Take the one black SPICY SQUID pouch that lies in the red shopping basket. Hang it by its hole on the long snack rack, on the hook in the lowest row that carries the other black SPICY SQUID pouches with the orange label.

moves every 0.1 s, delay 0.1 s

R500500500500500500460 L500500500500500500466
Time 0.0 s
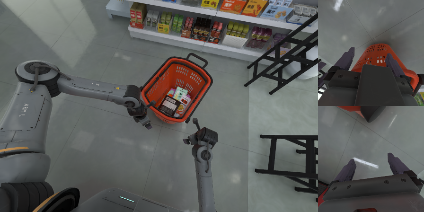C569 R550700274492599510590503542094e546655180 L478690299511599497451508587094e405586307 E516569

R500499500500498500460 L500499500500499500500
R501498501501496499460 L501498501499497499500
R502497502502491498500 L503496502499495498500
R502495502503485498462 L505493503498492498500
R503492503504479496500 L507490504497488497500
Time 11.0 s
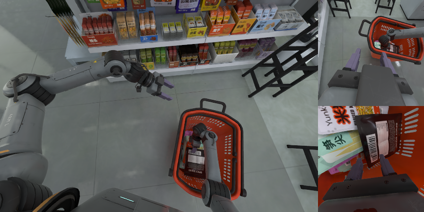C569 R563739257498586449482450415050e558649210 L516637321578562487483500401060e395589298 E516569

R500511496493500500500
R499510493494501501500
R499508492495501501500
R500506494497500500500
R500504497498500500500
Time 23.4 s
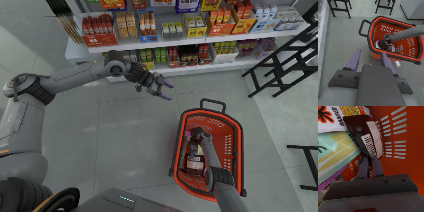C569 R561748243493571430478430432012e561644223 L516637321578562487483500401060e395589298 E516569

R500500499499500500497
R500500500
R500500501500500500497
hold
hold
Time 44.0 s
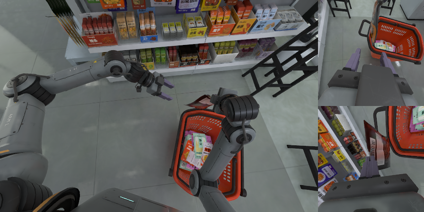C569 R565626310514582555479557421002e545646220 L516637321578562487483500401060e395589298 E516569

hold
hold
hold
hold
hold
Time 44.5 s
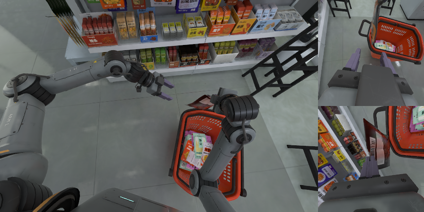C569 R565626310514582555479557421002e545646220 L516637321578562487483500401060e395589298 E516569

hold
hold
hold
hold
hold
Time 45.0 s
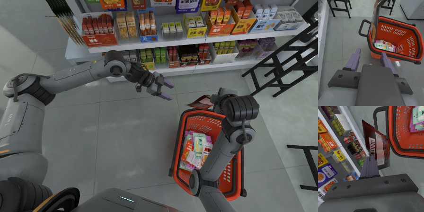C569 R565626310514582555479557421002e545646220 L516637321578562487483500401060e395589298 E516569

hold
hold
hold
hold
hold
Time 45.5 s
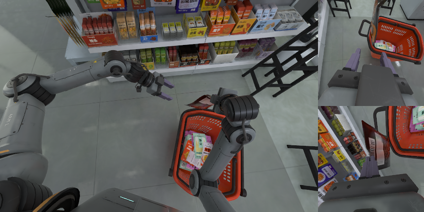C569 R565626310514582555479557421002e545646220 L516637321578562487483500401060e395589298 E516569

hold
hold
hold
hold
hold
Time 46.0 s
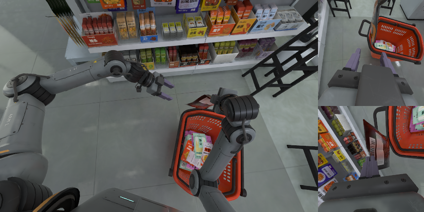C569 R565626310514582555479557421002e545646220 L516637321578562487483500401060e395589298 E516569

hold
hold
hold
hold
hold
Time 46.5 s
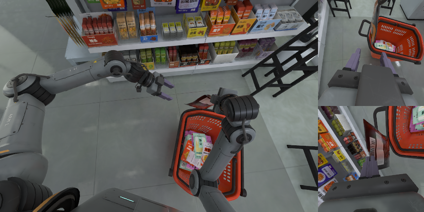C569 R565626310514582555479557421002e545646220 L516637321578562487483500401060e395589298 E516569

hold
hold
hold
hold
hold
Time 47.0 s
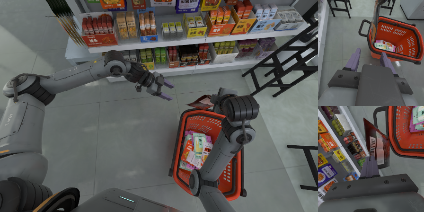C569 R565626310514582555479557421002e545646220 L516637321578562487483500401060e395589298 E516569

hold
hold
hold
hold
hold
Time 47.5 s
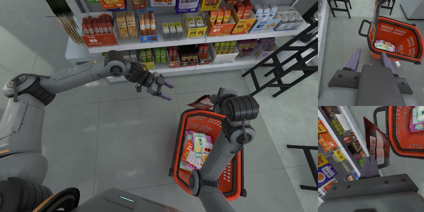C569 R565626310514582555479557421002e545646220 L516637321578562487483500401060e395589298 E516569

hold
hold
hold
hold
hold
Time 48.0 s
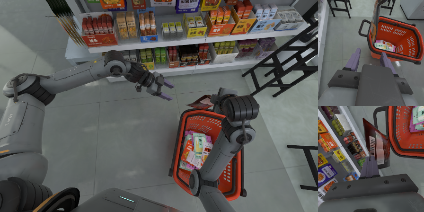C569 R565626310514582555479557421002e545646220 L516637321578562487483500401060e395589298 E516569

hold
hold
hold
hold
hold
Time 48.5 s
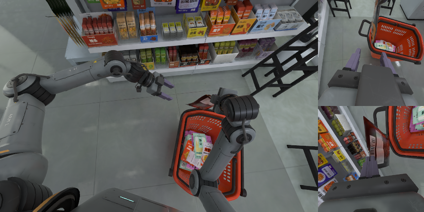C569 R565626310514582555479557421002e545646220 L516637321578562487483500401060e395589298 E516569

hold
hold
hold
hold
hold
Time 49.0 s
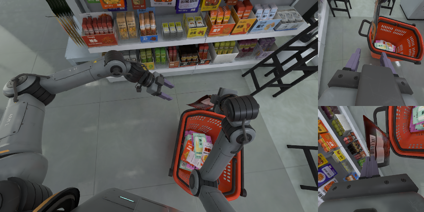C569 R565626310514582555479557421002e545646220 L516637321578562487483500401060e395589298 E516569

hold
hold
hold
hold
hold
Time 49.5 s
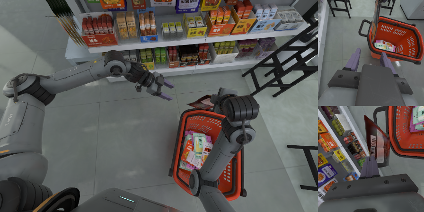C569 R565626310514582555479557421002e545646220 L516637321578562487483500401060e395589298 E516569

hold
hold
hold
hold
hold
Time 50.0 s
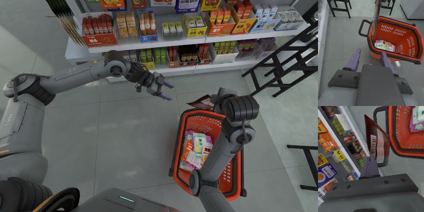C569 R565626310514582555479557421002e545646220 L516637321578562487483500401060e395589298 E516569

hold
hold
L505502499500499501500
L512505497500499502500
L522510494500498504500
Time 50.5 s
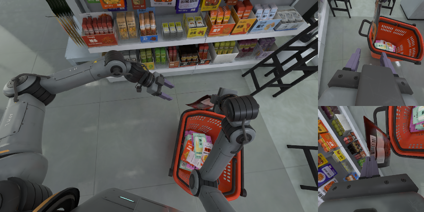C569 R565626310514582555479557421002e545646220 L517637321577562487484500401060e395589299 E516569

L531514493501496505500
L537516491501496506500
L538517491501496506500
L535515493501497505500
L531514494501498503500
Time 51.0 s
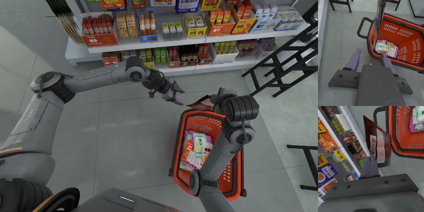C569 R565626310514582555479557421002e545646220 L534645317572569492489500401060e412593304 E516569

L528512495e528505503
L525511496e525503502
L524509497
L524509497
L522509498
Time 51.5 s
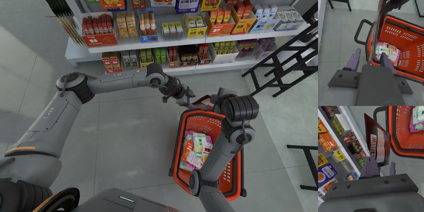C569 R565626310514582556479557421002e545646220 L549651314570571494491500400060e428596305 E516569

L519508498
L513506498
L508503499
L504502500
hold
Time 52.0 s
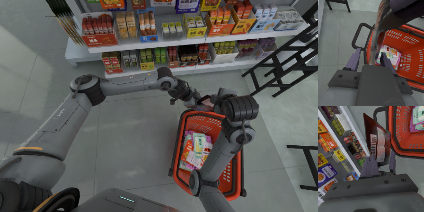C569 R565626310514582555479557421002e545646220 L558655313570571494491500400060e436598304 E516569

hold
L499499500500500500497
hold
L500500500
hold
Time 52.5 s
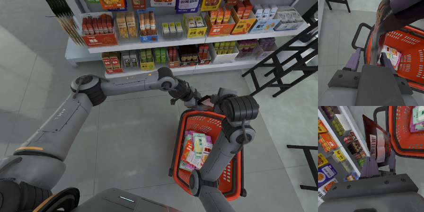C569 R565626310514582555479557421002e545646220 L559655313570571494491500400059e437598304 E516569

L500500500500500500497
hold
L500500500500500500497
hold
L500500500500500500497
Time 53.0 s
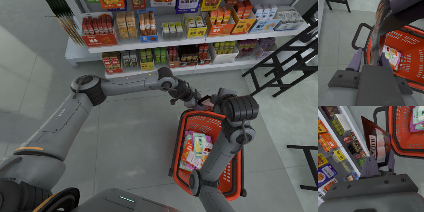C569 R565626310514582555479557421002e545646220 L559655313570571494491500400051e437598304 E516569

hold
L500500500500500500497
hold
L500500500500500500497
hold
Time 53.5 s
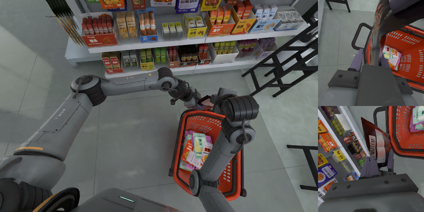C569 R565626310514582555479557421002e545646220 L559655313570571494491500400045e437598304 E516569

L500500501500500500497
hold
L501500500500500500497
hold
L500500500500500500497
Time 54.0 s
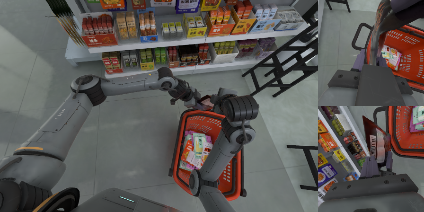C569 R565626310514582555479557421002e545646220 L559655313570571494491500400036e437598304 E516569

hold
L500500500500500500497
hold
L500500500500500500497
hold
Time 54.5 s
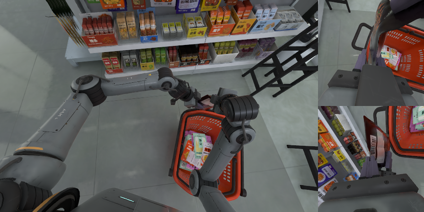C569 R565626310514582555479557421002e545646220 L559655313570571494491500400030e437598304 E516569

L500500500500500500497
hold
L500500500500500500497
hold
L500500500500500500497
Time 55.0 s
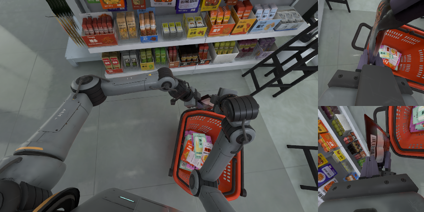C569 R565626310514582555479557421002e545646220 L559655313570571494491500400021e437598304 E516569

hold
L500500501500500500497
hold
L500499500500500500497
hold
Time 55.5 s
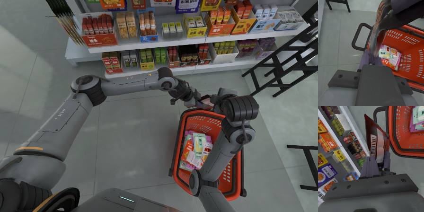C569 R565626310514582555479557421002e545646220 L559655313570571494491500400015e437598304 E516569

L500500500500500500497
hold
L500500500500500500497
hold
hold
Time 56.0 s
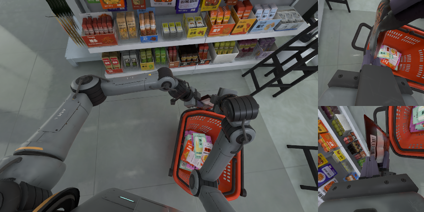C569 R565626310514582555479557421002e545646220 L559655313570571494491500400007e437598304 E516569

L500500501500500500497
hold
hold
L500500500500500500507
hold
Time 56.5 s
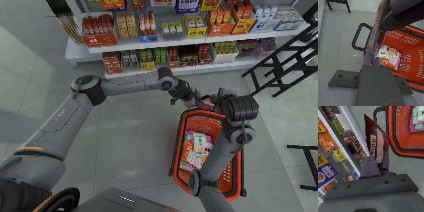C569 R565626310514582555479557421002e545646220 L559655313570571494491500400006e437598304 E516569

hold
R500500500500500500538
hold
hold
hold
